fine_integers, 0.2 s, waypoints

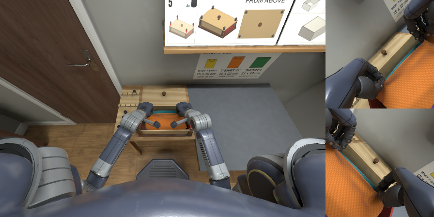R 426 -98 91, 16 5 -99, 94 28 17, 0, tips 11 51 120, 19 55 126, 4 59 127, -13 49 121, -28 51 109. L 425 77 92, 17 -5 -98, -95 26 -18, 0, tips 15 -48 121, 22 -57 126, 3 -53 124, -13 -49 122, -28 -51 109. Base. Head 0 60. Camera 98 0 724, 50 0 -87, 0 -100 0
42642,-9760,9101,18126,24304,2095,0,1075,5093,11971,1912,5452,12561,440,5862,12690,-1281,4883,12148,-2769,5073,10933,42523,7656,9182,-18340,24102,-2164,0,1535,-4755,12140,2173,-5707,12603,297,-5276,12449,-1261,-4865,12191,-2787,-5063,10929,0,0,0,11,10484

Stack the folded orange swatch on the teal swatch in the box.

43285,-9781,8612,17971,24099,2501,0,1919,7259,10698,1950,3512,11659,472,4498,12012,-1281,4876,12148,-2761,5070,10934,43094,7658,8602,-18188,23909,-2550,0,1985,-7272,10707,1954,-3633,11654,431,-4424,12002,-1261,-4904,12191,-2783,-5058,10929,2,-19,0,7,10482
